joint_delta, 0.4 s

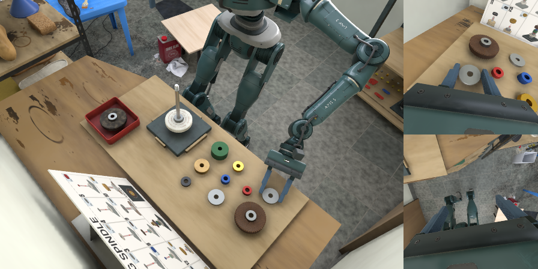R joints 122 51 -95 115 -64 99 -114, 368 -194 261, 0 0 -100, 0 -100 0, 110. L joints 55 80 -81 90 12 -23 -98, 557 537 29, 84 20 -51, 23 -97 -1, 50. Torso joints 390. Base. Camera 975 597 857, -44 -35 -83, -66 75 3

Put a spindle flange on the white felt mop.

R500501500501500500500500 L517511497521530486473490 B500500500
